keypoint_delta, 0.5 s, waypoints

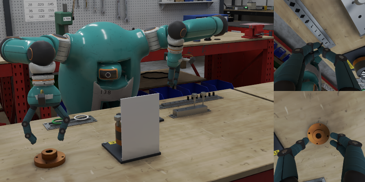R -261 383 963, 2 99 -15, -98 -1 -20, 58, tips 0 -38 145, 12 37 146, -12 37 146. L 140 357 1474, -5 96 29, -31 26 -91, 0, tips 0 5 144, 12 -5 146, -12 -3 145. Base. Camera 1320, 0 26 97, 100 2 0

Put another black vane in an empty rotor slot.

R500500500504499501495499499t500500500i500499500m500500500 L390473410500500496500501496t500491496i500509495m500505498 B500500500
